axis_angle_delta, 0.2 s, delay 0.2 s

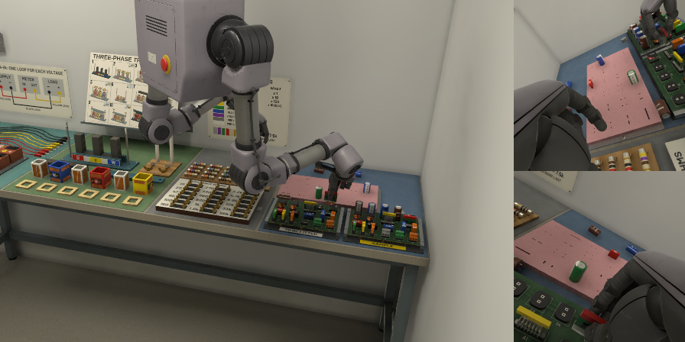R 448 -140 76, -6 18 -98, 76 64 7, 3, tips 15 36 124, 21 55 125, 5 54 124, -12 43 55, -28 40 51. L 374 205 163, -8 -10 -99, -83 56 1, 34, tips 15 -13 124, 23 -80 126, 5 -44 74, -11 -40 66, -27 -38 59. Base. Camera -618 -1195 844, 53 74 -42, 82 -57 3

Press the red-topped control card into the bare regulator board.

right position: -0.1 -0.1 -1.9; rotation: -0.92 0.39 -0.06 1.4; gripper: 0.0; thumb: 0.7 3.9 -2.2; index: -0.2 -2.4 -1.2; middle: 0.0 -2.0 -1.3; ring: 0.0 0.0 0.0; little: 0.0 -0.1 0.1
left position: -0.5 1.0 -0.6; rotation: 0.81 -0.57 -0.16 7.6; gripper: 3.4; thumb: 0.0 0.1 0.0; index: 0.0 0.0 0.0; middle: 0.0 0.0 0.0; ring: 0.0 0.0 0.0; little: 0.0 0.0 0.0
